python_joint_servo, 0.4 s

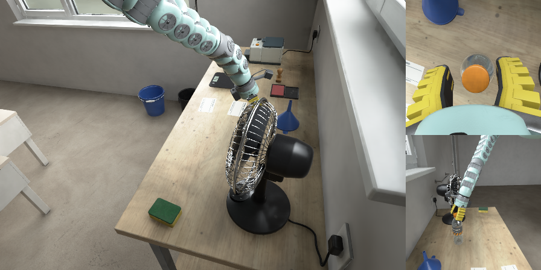R joints -67 14 -14 1 126 11 55, 235 438 203, 14 42 -90, 94 -33 -1, 54. Torso joints 1058. Camera 804 -48 731, -67 31 -67, 47 88 -7
arm.servo_j([-1.168, 0.244, -0.253, 0.012, 2.199, 0.188, 0.952])
arm.gripper.move(0.054)
torso.move(1.058)

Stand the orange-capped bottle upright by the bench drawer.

arm.gripper.move(0.019)
